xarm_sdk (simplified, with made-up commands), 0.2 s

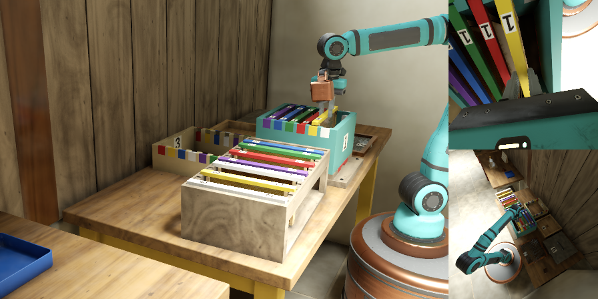R 455 75 206, 0 -1 -100, -92 38 0, 19. Camera 674 1708 609, 7 -94 -32, -100 -9 3
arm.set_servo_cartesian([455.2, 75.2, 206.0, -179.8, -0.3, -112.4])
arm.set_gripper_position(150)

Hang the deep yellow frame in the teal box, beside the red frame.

arm.set_servo_cartesian([456.0, 74.7, 201.9, -179.8, -0.3, -112.4])
arm.set_gripper_position(3)
